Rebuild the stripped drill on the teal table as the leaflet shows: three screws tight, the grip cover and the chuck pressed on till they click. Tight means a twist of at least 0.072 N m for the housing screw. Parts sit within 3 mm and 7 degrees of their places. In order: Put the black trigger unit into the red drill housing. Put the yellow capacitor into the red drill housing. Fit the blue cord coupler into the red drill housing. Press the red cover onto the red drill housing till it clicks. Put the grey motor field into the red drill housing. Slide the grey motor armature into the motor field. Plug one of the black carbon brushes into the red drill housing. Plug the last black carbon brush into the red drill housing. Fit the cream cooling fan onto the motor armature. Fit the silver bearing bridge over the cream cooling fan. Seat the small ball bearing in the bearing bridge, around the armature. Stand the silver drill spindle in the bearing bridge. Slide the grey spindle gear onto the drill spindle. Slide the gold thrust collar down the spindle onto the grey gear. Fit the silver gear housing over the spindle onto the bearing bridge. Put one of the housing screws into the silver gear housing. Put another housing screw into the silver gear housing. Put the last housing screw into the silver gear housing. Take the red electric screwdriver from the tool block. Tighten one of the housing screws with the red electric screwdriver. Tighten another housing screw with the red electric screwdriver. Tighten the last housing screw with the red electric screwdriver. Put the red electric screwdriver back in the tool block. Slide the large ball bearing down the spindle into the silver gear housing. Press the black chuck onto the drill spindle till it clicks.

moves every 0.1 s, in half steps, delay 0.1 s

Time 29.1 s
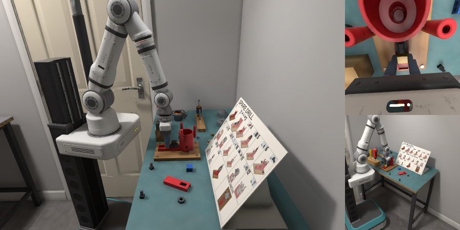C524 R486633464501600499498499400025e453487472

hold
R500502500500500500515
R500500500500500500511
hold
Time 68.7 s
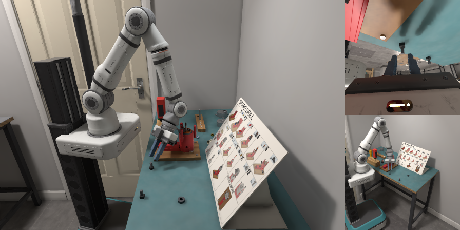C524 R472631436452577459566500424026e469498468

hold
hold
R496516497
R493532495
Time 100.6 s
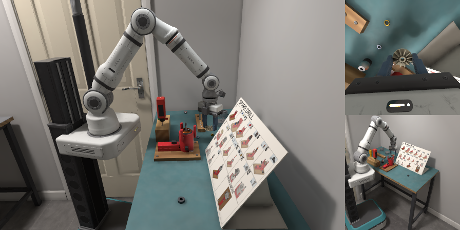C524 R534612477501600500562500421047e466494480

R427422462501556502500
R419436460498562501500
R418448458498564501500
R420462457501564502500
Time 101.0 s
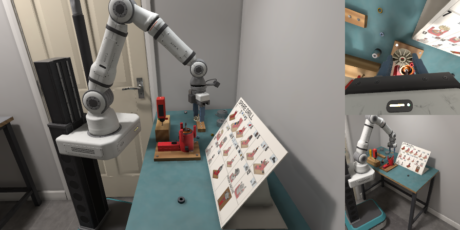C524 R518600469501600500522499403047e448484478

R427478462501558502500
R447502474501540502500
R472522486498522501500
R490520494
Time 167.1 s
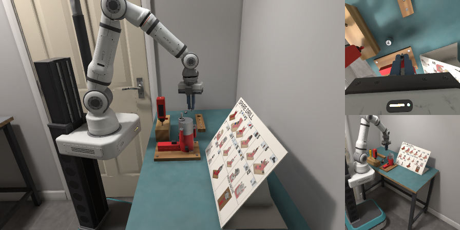C524 R514593483501600500594499465008e439481483

R460440401498520501500
R460448399498520501500
R461472400498520501500
R463500408498518501500
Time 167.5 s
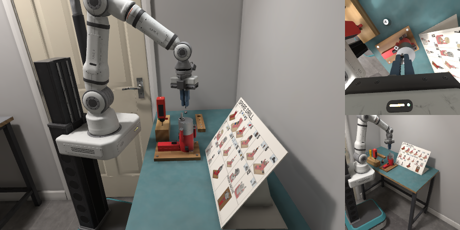C524 R506584463501600500588499452008e428478479

R472540429498514501500
R482568451498510501500
R490574474
R496558489
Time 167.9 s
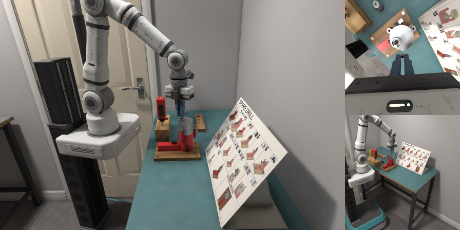C524 R502597454501600500585499447008e432479475

R499532498500500500500
hold
hold
hold
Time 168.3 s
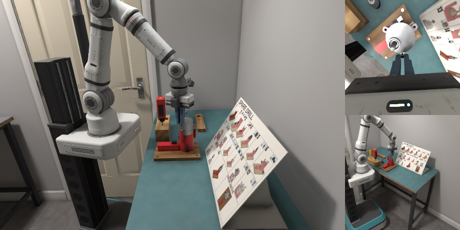C524 R502599454501600500585499447008e435480475

R498500501
R501506502
R501510502
R501512502
R500510500
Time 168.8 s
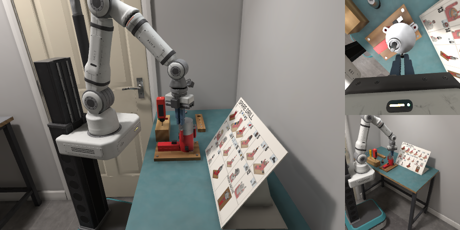C524 R503601454501600500585499447008e436480474

R500510500
R500512500
R500512500
R500512500
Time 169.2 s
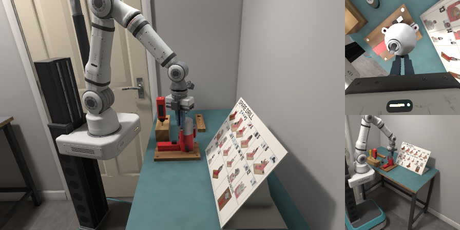C524 R502603454501600500585499447008e438481474

R500512500
R500510500
hold
R500500500500500500514
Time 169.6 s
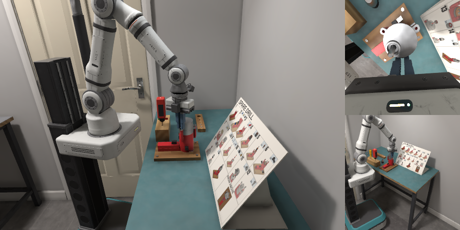C524 R503605454501600500585499447008e439481473

R500500500500500500508
hold
hold
hold
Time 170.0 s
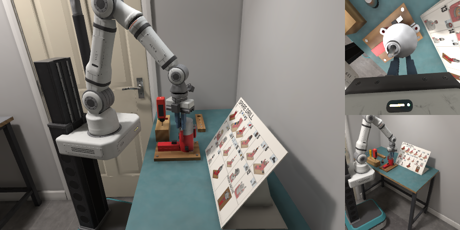C524 R503605454501600500585499447016e439481473

hold
R500480500
R499454503
R499420510
R497398520500502500504
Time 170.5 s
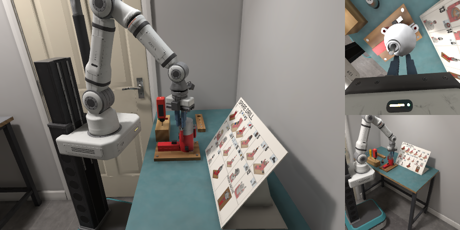C524 R503599454501600500585499447016e433479475

R499394544500504500500
R497406570500504500500
R500438600501506502500
R503470622501508502500
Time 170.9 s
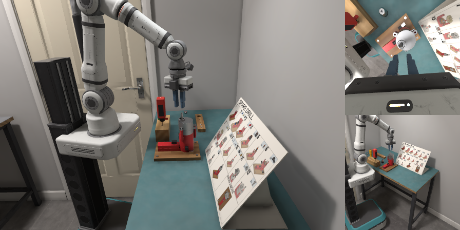C524 R502578468501600499583499445020e420477481

R518494629501510502500
R534500629501510502500
R554504623503508501500
R569504617502508499500
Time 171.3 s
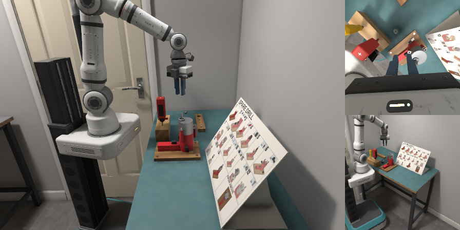C524 R507577491500600499580499440020e425478485

R580508609502508499500
R586516603502508499500
R583542594503506501500
R575570582503506501500
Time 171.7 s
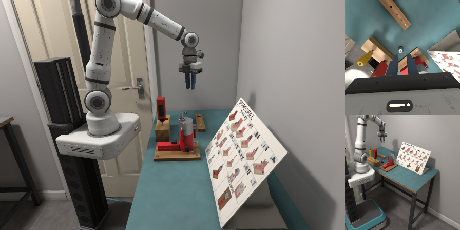C524 R524580515500600499576499435020e443483492

R557600562
R542620543
R523632526501502497500
R512636514
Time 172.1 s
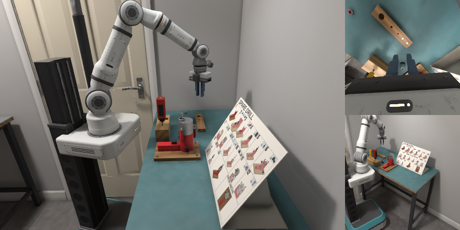C524 R533599524500600500575500434020e460492500

R505636504
R500628500500500500500
R499602498
R499570498
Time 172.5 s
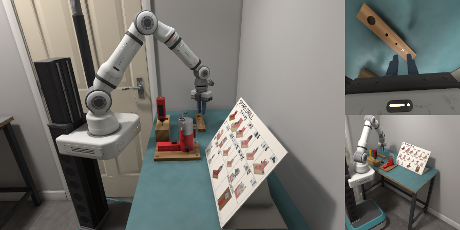C524 R534625525500600500575500434020e473502504

R499536498
hold
hold
R498500501
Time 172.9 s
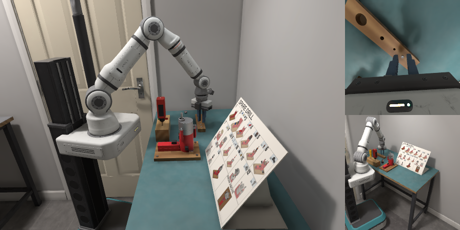C524 R534632525500600500575500434020e475505505

R500502500
R500512500
R500522500
R500524500
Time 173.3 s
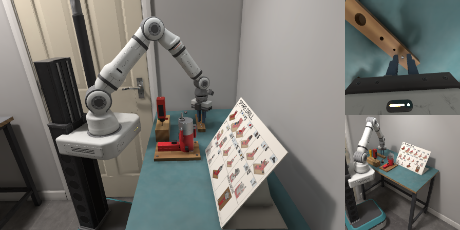C524 R534635525500600500575500434020e476506506

R500518500
hold
hold
R500500500500500500480
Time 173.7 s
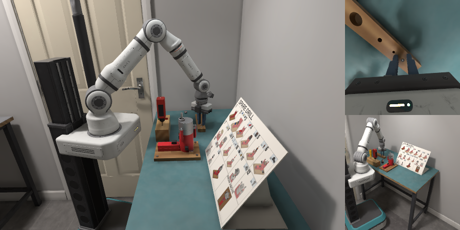C524 R534637525500600500575500434020e477507506

hold
hold
hold
hold
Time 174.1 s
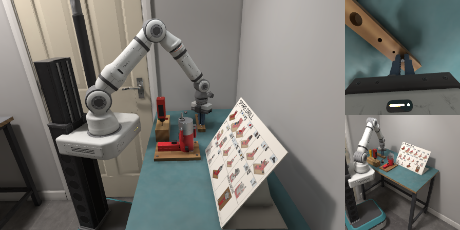C524 R534637525500600500575500434008e477507506

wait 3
R500484500
R498464496500502500500
R494440476500510500500
R487426450500520500500
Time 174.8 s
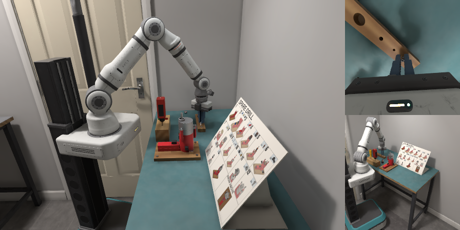C524 R534630524500600500573500432008e474503504

R483422423500530500500
R478428405500538500500
R475436395500542500500
R473440392500544500500
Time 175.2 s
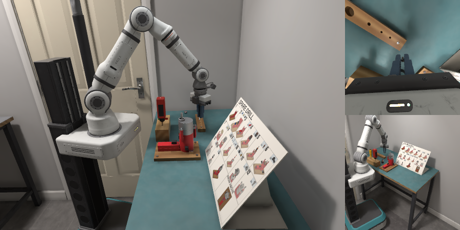C524 R530616506501600500554500416008e463493493

R474440391498544501500
R475440393498544501500
R475440393499544503500
R475442393501544502500
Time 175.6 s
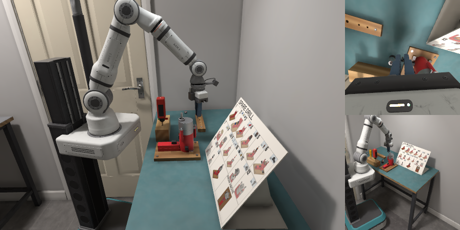C524 R524602481500600501521501402008e452486483

R476452397498542501500
R479468407498538501500
R485494435498526501500
R493518463498514501500
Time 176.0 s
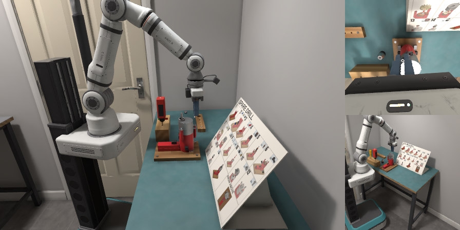C524 R520597464500600501499501400008e446483477

R497520486498506501500
hold
hold
R500500500
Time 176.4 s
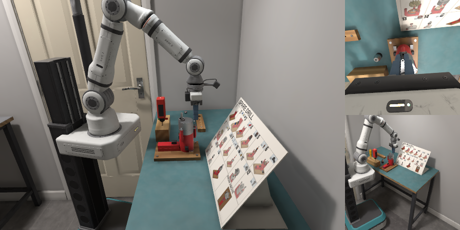C524 R520599463500600500497500400008e447484476

hold
R501504497
R501506497
R499510498
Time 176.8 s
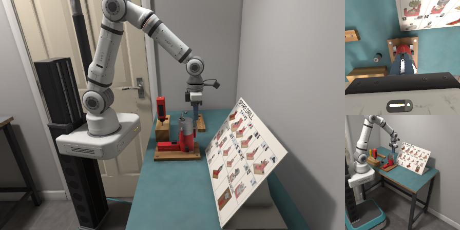C524 R520600463500600500497500400008e447484476

R500512500
R500512500
R500512500
R500512500
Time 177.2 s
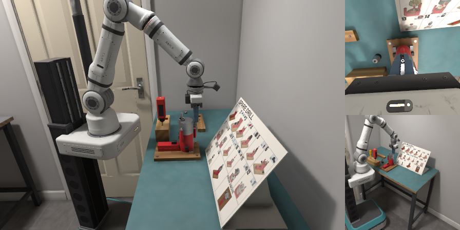C524 R520602463500600500497500400008e449485475

R500512500
R500512500
R498510501
R498506501
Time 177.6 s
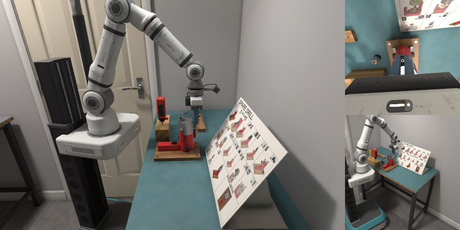C524 R520605463500600500497500400008e450486475

R498502501500500500514
R500498500500500500508
hold
hold
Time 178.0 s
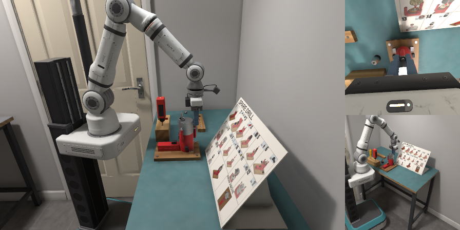C524 R520605463500600500497500400016e450486475

hold
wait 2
R498482501
R501464506500504500500
R505458527500514500500
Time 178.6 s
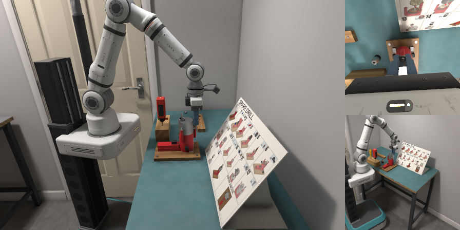C524 R520601463501600500496500400016e448485476

R513468552500528500504
R520492578500542500500
R522516595500552500500
R523536601500556500500
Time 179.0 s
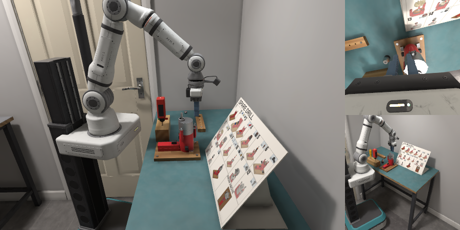C524 R523599478500600499470500405020e449485481

R523544601500556500500
R522550599502554499500
R523554597502554499500
R522562595502552499500
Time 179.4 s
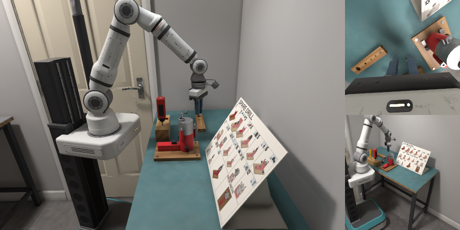C524 R527607496500600499439500420020e458489489

R521568593502550499500
R518578583502546499500
R517584568500538500500
R510578543500524500500
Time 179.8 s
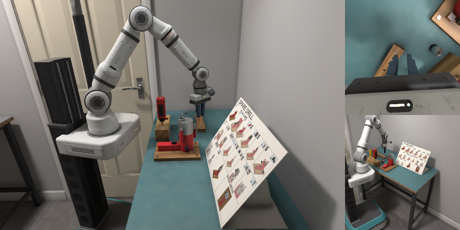C524 R531622514500600499416500445020e470499499

R504562520502512499500
R501534506
hold
hold
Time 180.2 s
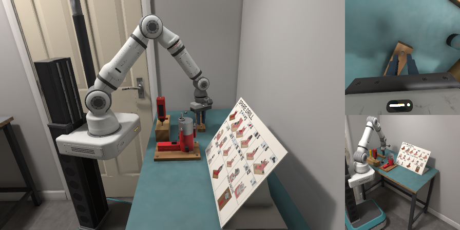C524 R533633518500600500412500452020e475503502

hold
hold
hold
R496510497
R495520496
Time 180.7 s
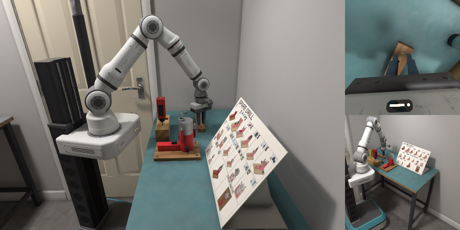C524 R533633518501600500412500452020e475503501

R496522497
R499516498
hold
hold
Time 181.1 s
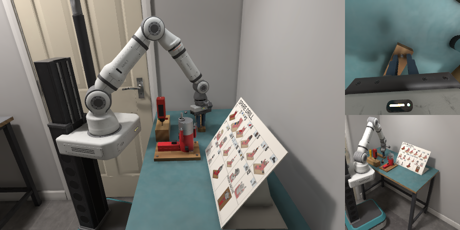C524 R532637518500600500412500452020e477505502

hold
R500500500500500500480
hold
hold
hold
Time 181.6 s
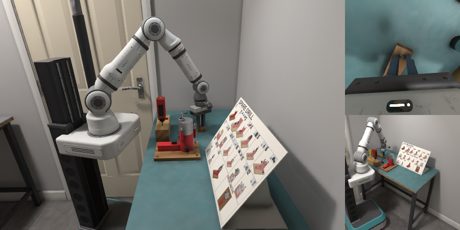C524 R532637518500600500412500452009e477505502

hold
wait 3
R500482500
R498462496
R487438480
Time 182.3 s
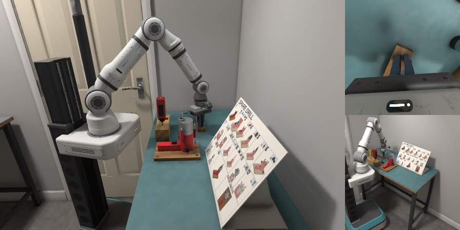C524 R532633517500600500412500452008e475503501

R472422461
R457416434
R445418416
R440422407
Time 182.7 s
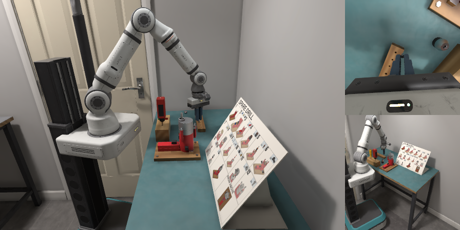C524 R524617505501600500412501452008e461491493

R437424405
R436426403
R437428405
R441440409
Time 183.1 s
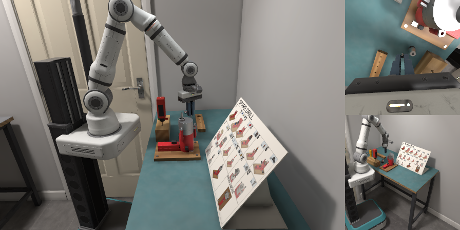C524 R511602486501600501412501452008e441482484

R447458420
R464488442
R480512468
R493518488
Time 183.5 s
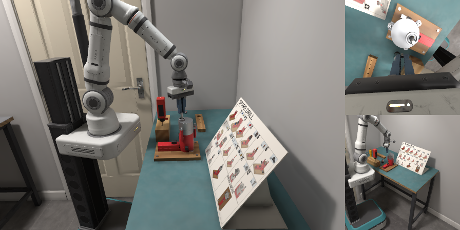C524 R504597474501600500412501452008e433479480

hold
hold
hold
hold
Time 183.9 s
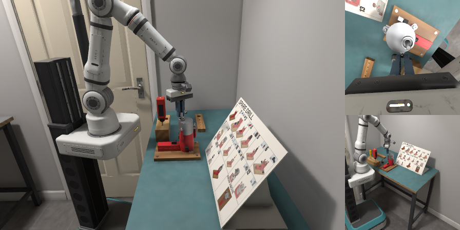C524 R503599473500600500412500452008e433479480

R500504500
R499508498501502497500
R499510498
R500510500
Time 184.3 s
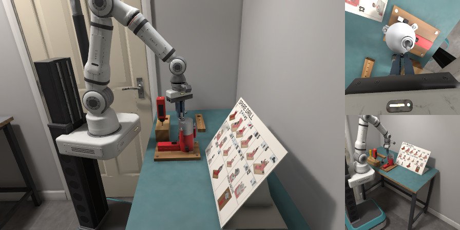C524 R503600473501600500412501453008e434479480

R500512500
R500512500
R500512500
R500512500
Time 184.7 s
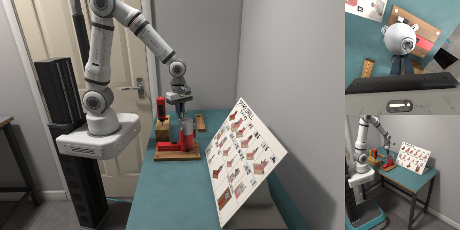C524 R503603473502600500412501453008e435480480

R500512500
R500512500
hold
R499496498
